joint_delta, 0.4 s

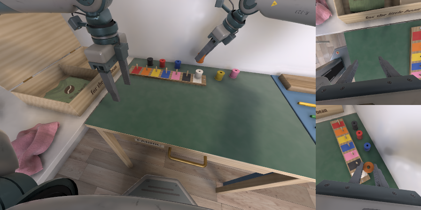R joints 113 37 -103 91 -73 63 3, 717 -137 909, 31 36 -88, 76 -65 0, 36. L joints 121 43 -93 128 118 -90 -13, 428 176 913, 0 0 -100, 99 -12 0, 80. Torso joints 471. Base. Camera 132 9 1192, 64 8 -76, 12 -99 0

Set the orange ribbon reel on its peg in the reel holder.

R490396511471489483552496 L499500500501499501500500 T501 B500500500
